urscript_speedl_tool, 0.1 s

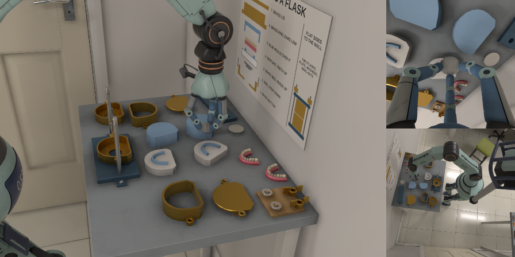R 55 530 883, 1 100 1, 96 -1 29, 28, tips 0 -25 146, 22 13 147, -13 6 146. Base. Camera 605, 1 53 85, 100 -3 0

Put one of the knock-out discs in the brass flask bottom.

speedl(in_tool([0.011, -0.258, -0.046, 0.00, 0.00, 0.00]), a=5)
rq_move(232)
set_thumb([0.000, 0.000, 0.000])
set_index([0.000, 0.000, 0.000])
set_middle([0.000, 0.000, 0.000])
set_base([0.000, 0.000, 0.00])
